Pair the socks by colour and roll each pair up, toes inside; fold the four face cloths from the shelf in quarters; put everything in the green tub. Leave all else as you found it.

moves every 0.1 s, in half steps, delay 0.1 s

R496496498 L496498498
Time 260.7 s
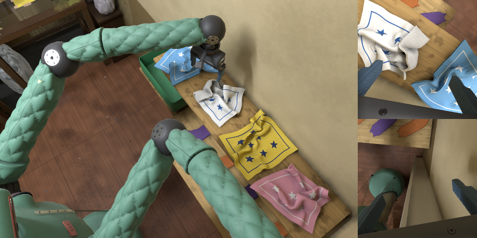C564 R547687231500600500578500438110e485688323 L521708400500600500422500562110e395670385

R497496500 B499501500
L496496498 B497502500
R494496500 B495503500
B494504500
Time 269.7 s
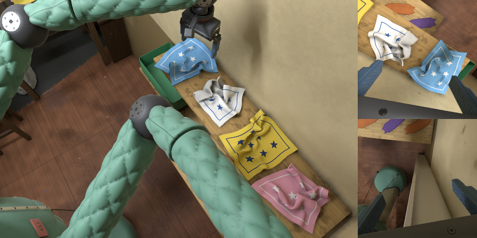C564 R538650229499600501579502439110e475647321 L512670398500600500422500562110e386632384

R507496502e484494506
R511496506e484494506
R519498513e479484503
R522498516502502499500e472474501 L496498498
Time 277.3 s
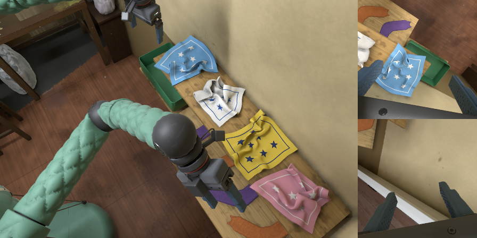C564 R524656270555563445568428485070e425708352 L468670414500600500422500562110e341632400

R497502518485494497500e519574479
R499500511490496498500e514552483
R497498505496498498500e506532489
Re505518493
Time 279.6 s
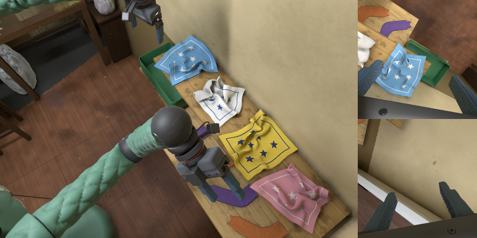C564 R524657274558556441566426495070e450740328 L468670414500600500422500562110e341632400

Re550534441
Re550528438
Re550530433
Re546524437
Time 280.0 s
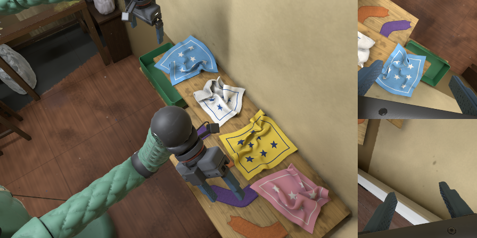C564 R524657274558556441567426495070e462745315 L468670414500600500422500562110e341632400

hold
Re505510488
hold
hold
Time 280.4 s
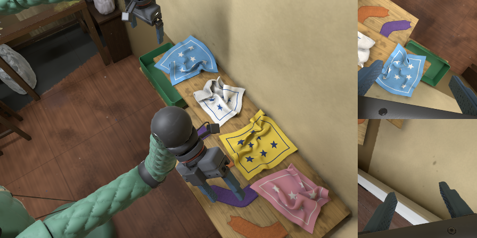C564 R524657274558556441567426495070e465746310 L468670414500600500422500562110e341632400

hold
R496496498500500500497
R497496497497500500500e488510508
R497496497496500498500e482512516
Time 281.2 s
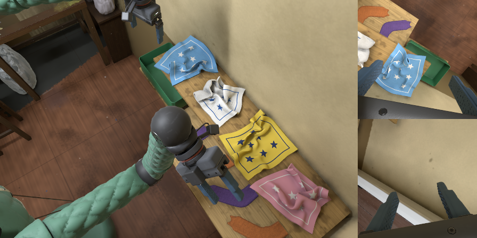C564 R524656273559548435564424502064e461750313 L468670414500600500422500562110e341632400

R495488491475504492500e466532516
R493486492472504492497e467538510
R490484495469504492500e482546489
R489482496468504493500
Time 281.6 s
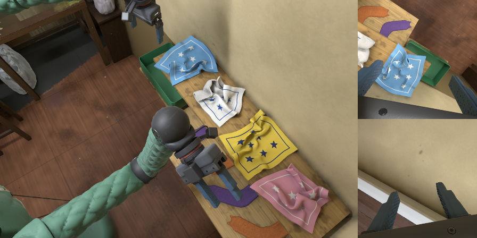C564 R524655272559534427561422514061e456754315 L468670414500600500422500562110e341632400

R487484498465504493500
R486482499465504493496
R484480503465504493500
R482478507465504493500
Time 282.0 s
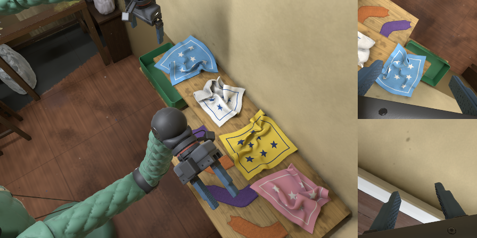C564 R522652272558512420558425531057e457763307 L468670414500600500422500562110e341632400

R482480510466504495500
R482482510469504495496
R482484513472504495500e508536451
R484484512475502495500e508530454
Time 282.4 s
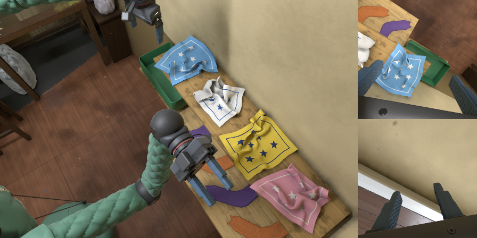C564 R519648274556489418557433548053e460773295 L468670414500600500422500562110e341632400

R486486512477502498500
R488490510482502497497
R489492509487502498500
R491492505492502499500
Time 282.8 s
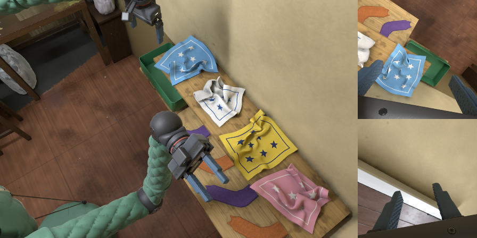C564 R517647277555477420556439556050e461777289 L468670414500600500422500562110e341632400

hold
R494496500499500498500
hold
hold
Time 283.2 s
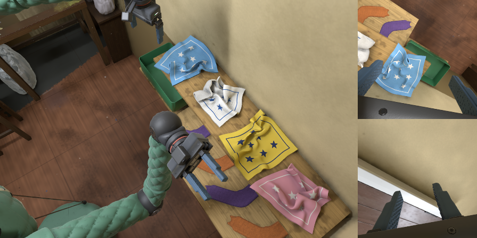C564 R516647277554475420556440557050e461777288 L468670414500600500422500562110e341632400

hold
hold
R494494500
hold
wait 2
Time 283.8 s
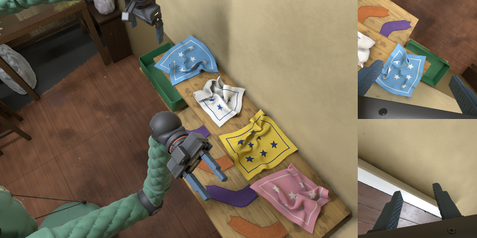C564 R516646277554475420556440557050e461777288 L468670414500600500422500562110e341632400

hold
R494492500499500498500
R493488498496502498500
R490482498493504498500
R489478499489504496500
R486472502486504493500
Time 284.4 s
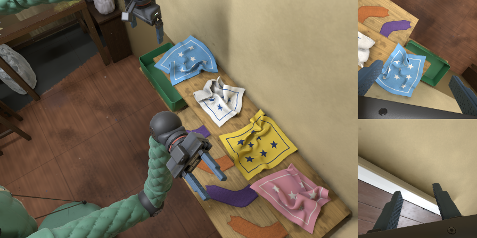C564 R515644277552470420557442558050e462777286 L468670414500600500422500562110e341632400

R484466503483506493500
R483460504481508493500
R478458505477508491500
R474456509475510490500
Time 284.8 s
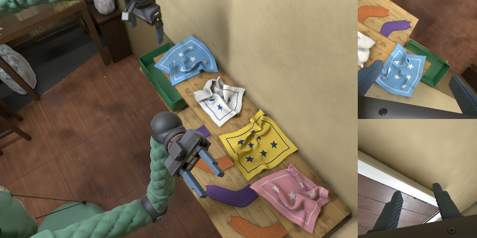C564 R513638278547459422557446562050e465776282 L468670414500600500422500562110e341632400

R472450514471512488500
R470448518468514488500
R467450523467516489500
R462450530464516489500
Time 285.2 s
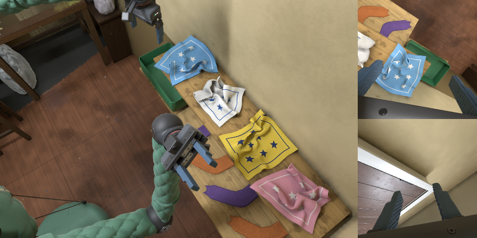C564 R508628281536440429559456568050e471775272 L468670414500600500422500562110e341632400

R461452534461518486500
R459454541459520486500e530488434
R460460548457522487500e528486434
R457464558454524484500e528482428
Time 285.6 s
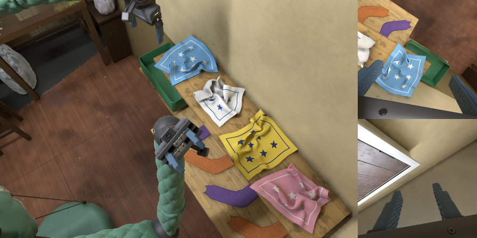C564 R500619289521419445565470570050e477772260 L468670414500600500422500562110e341632400

R459472562454526484500e528478423
R459482569452528484500
R462490575452530484500
R466500580450532482500
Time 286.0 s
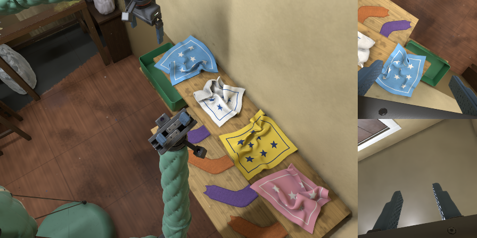C564 R493615303503404473576485563050e483768244 L468670414500600500422500562110e341632401

R468512583449534481500
R475526585449534481500
R482536584449536481500
R491548584449538481500
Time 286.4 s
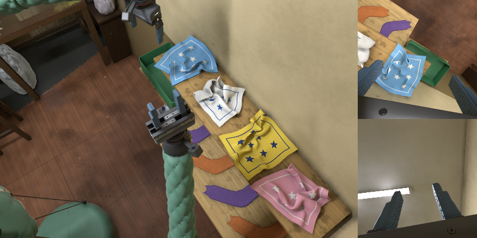C564 R488619321488401510588494547050e488761227 L468670414500600500422500562110e341632401

R498562581448538479500
R502480466511492504500 L501492483 B500499498
hold
B500500500
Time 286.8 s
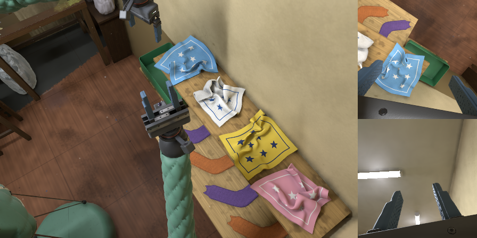C564 R481618324484403520591494541050e489758219 L466670416500600500421500562110e341631400

R546524516505494506500 L508502488 B499500499
B498501498
R523512502 B499501499
R525514508498502501500
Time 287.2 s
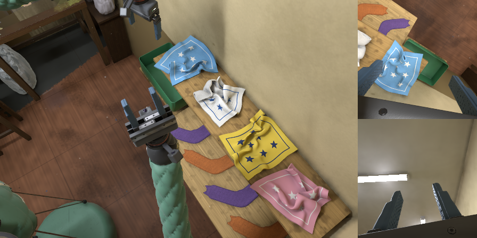C564 R478615319485403518590494543050e489759217 L466671418500600499421500561110e341631400

hold
R491496505500500500500 L491500505
R503504519
hold
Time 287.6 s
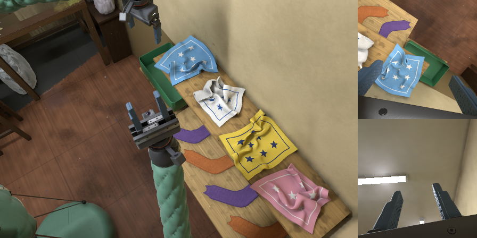C564 R478616316486402517590494542050e488760220 L467670412500600500421500562110e341631400

hold
R505502515
hold
hold
